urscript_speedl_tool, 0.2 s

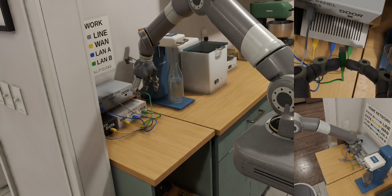R -84 518 1318, -24 95 18, 53 -3 84, 9, tips 0 -18 158, 30 95 176, 0 14 160, -30 94 176. Base. Camera 662, -4 38 92, 99 10 0

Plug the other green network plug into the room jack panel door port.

speedl(in_tool([0.064, 0.008, 0.068, -0.21, -0.01, 0.68]), a=5)
rq_move(255)
set_thumb([0.000, 0.000, 0.000])
set_index([0.000, 0.000, 0.000])
set_middle([0.000, 0.000, 0.000])
set_ring([0.000, 0.000, 0.000])
set_base([0.000, 0.000, 0.00])
